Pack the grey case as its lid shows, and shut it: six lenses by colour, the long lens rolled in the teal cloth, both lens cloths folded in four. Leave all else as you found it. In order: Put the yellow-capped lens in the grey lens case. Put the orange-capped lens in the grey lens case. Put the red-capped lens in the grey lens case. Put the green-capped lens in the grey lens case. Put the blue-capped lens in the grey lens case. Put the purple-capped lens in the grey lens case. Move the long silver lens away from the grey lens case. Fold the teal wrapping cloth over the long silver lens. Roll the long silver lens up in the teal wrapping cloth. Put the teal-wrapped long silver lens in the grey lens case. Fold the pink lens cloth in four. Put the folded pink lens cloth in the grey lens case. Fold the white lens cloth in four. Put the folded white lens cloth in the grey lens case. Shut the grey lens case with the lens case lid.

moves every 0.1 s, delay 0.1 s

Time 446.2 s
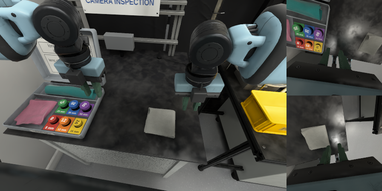C550 R539585307509600499599491488023e607526274 L460579314499600500599501487028e389520292 E508550

R538494493500500505500 L542508497e540496520
R538494493500500504505 L542508497500501501500e540497518
R537494494500500504500 L542509496e541499516
R534495496501500503505 L542510496500501501500
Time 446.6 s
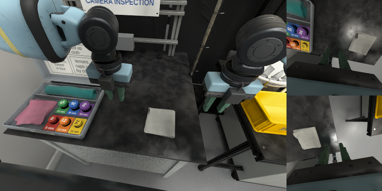C550 R556582304502600500599498488032e621528261 L479583313497600500599503486028e407519301 E508550

R529497496 L541512497
R525497496500500500504 L541513497
R524497497 L540515496501500501500
R524497497500500500505 L540515496e542506505
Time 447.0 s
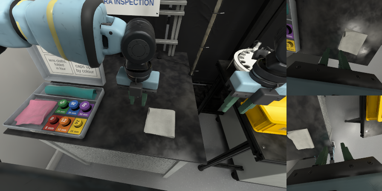C550 R568580303500600500599500488041e628530252 L497588312495600500599505485028e425521305 E508550

R523497497 L540515497500501501500e542505502
R522497497500501500506 L540515497
R522498497e508501484 L539517496
R523498497500500500506e508500483 L537519496501501500500
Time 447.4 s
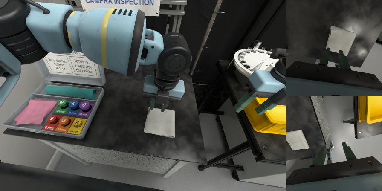C550 R578579301500600500599500487052e633531245 L514595310493600500599507484028e444525306 E508550

R521498497 L531522497501501501500
R518499497 L523523498
R512500498 L514518499
R507500500 L508511500
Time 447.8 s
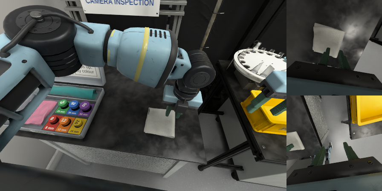C550 R587579300500600500599500487058e635532239 L526604309492600501598508484028e455531305 E508550

R503500500 L504505500
R501500500500500500503
L500500500
hold
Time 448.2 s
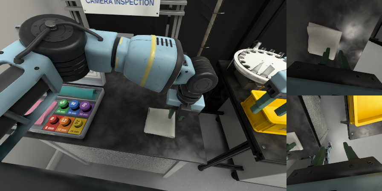C550 R589579300500600500599500487061e635532239 L528606309492600501598508483028e457532305 E508550

hold
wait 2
L500503500
L500506500500500500503
L501510500
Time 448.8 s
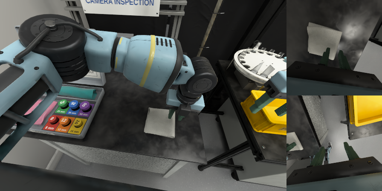C550 R588579300500600500599500487061e635532239 L528607309493600501598508483028e457533305 E508550

L501513500500500501500
L500515500
L500514500
L500512500
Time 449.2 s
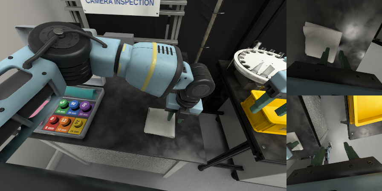C550 R588579300500600500599500487061e635532239 L528613309492600501598509483031e458537305 E508550

L500510500
L500508500
L500505499
hold
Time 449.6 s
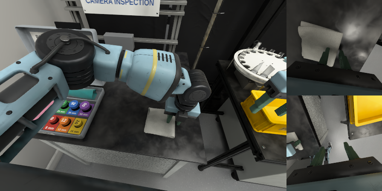C550 R588579300500600500599500487061e635532239 L528617309492600501598508483031e458539305 E508550

hold
hold
L500501501
L500502501
L500504500
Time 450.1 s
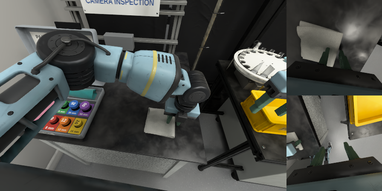C550 R588579300500600500599500487061e635532239 L528617309492600501598508483031e458539305 E508550

L500504500
L500504500
L500503500
L499503500
